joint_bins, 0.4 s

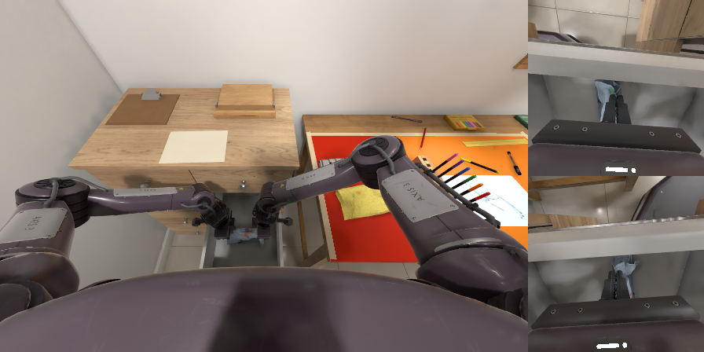R joints 74 7 -126 88 -45 -16 79, 352 12 596, 2 10 -99, -100 0 -3, 2. L joints 60 42 -107 100 -49 -25 50, 351 144 596, 2 -10 -99, 100 0 2, 2. Torso joints 649. Base. Head 0 56. Camera 126 1 1347, 56 0 -83, 0 -100 0

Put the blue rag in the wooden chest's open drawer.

121 125 126 110 136 128 116 4 128 120 123 111 140 132 119 0 129 128 128 128 128 128
